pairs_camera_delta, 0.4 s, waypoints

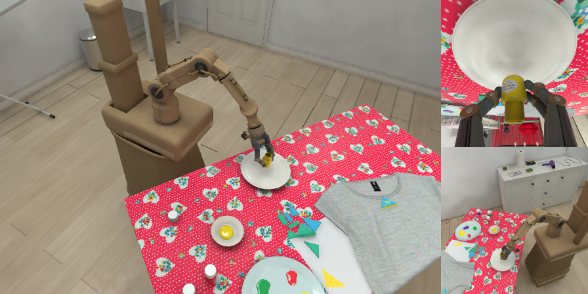R 178 52 1063, 34 83 43, 66 -54 52, 27, tips 0 -23 122, 10 20 123, -10 18 123. Camera 879, 2 -68 -73

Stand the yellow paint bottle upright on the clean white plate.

position x=+2 y=+7 z=+14 rotation rx=+0.0 ry=-0.4 rz=-0.3 grip=-15 thumb thumb_x=+0 thumb_y=+12 thumb_z=-4 index index_x=+0 index_y=-11 index_z=-3 middle middle_x=+0 middle_y=-10 middle_z=-3
